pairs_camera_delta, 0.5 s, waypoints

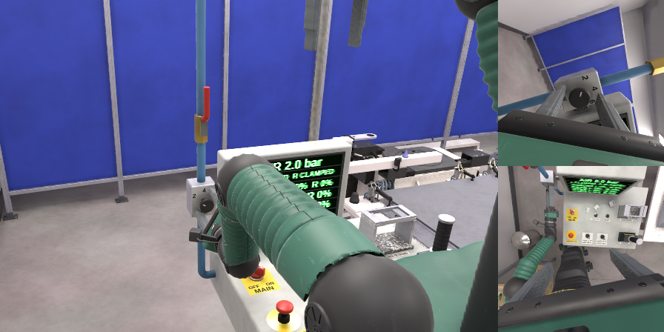R 161 -236 871, -4 92 39, 79 -21 57, 110. L -107 98 1169, -35 -38 86, 50 -85 -17, 60. Camera 735, 4 -92 -39

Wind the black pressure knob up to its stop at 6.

R: position x=+0 y=+0 z=+0 rotation rx=+0.1 ry=+0.0 rz=+0.0 | L: position x=+0 y=-1 z=+0 rotation rx=-0.2 ry=+0.0 rz=+0.1 grip=-40
